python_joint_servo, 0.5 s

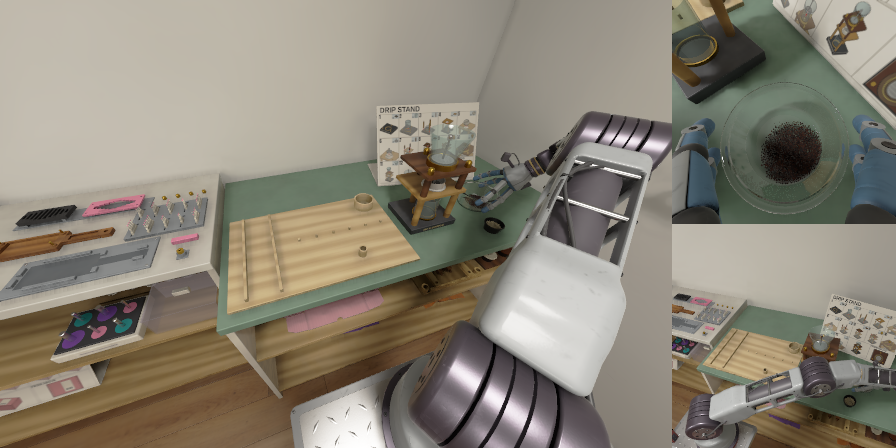R joints 60 66 48 38 84 -30, 791 -538 846, 42 49 -76, 76 -65 0, 126, tips 18 -83 142, 18 82 142, -18 82 142, -18 -83 142. Torso joints 336. Head -18 43. Camera 315 164 1313, 70 -23 -68, -31 -95 0
arm.servo_j([1.049, 1.148, 0.841, 0.656, 1.461, -0.526])
arm.gripper.move(0.126)
arm.move_thumb(0.018, -0.083, 0.142)
arm.move_index(0.018, 0.082, 0.142)
arm.move_middle(-0.018, 0.082, 0.142)
arm.move_ring(-0.018, -0.083, 0.142)
torso.move(0.336)
head.move(-0.317, 0.745)

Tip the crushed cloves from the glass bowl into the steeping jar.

arm.servo_j([1.049, 1.150, 0.843, 0.656, 1.457, -0.528])
arm.move_thumb(0.018, -0.071, 0.147)
arm.move_index(0.018, 0.072, 0.147)
arm.move_middle(-0.018, 0.072, 0.147)
arm.move_ring(-0.018, -0.072, 0.147)
head.move(-0.319, 0.744)
